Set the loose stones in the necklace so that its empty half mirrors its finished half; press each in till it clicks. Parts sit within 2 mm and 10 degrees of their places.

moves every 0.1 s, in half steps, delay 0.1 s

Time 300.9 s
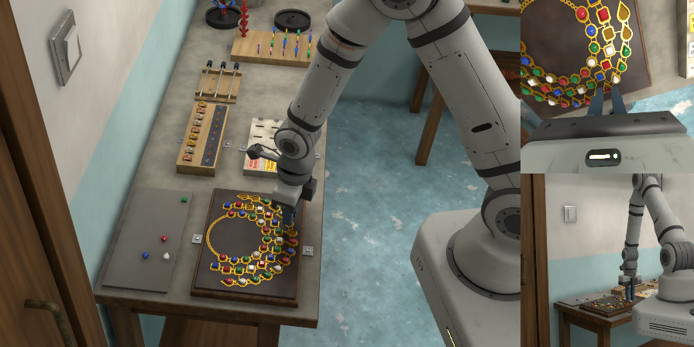C545 R524739457499600500539500592007e554594440

hold
hold
hold
R500502500
R500508500
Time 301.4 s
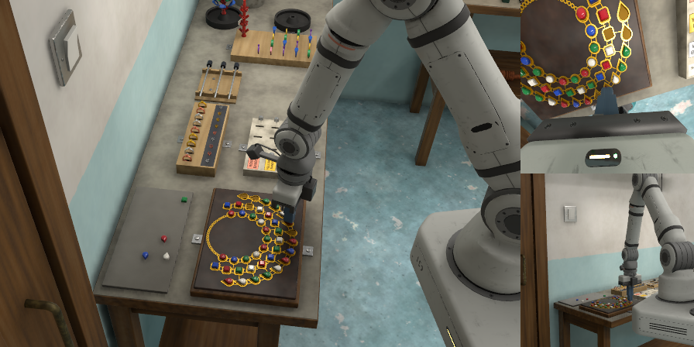C545 R524739457500600500539500592000e554594440

R500512500
R500516500
R500520500
R500526500
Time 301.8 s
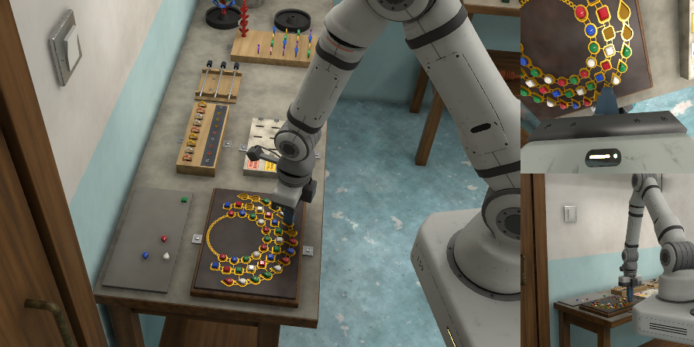C545 R524741457500600501539500592000e553594441

R500528500
hold
hold
R500514500
R500500500
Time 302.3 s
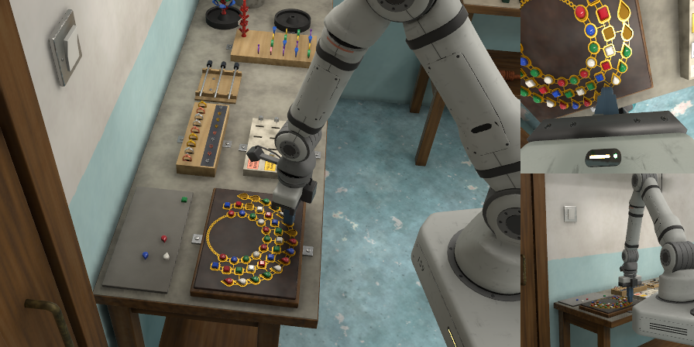C545 R524741457499600501539500592000e553595441

R500488500
R498478500
R488480495500496500500
R467490490500494500500
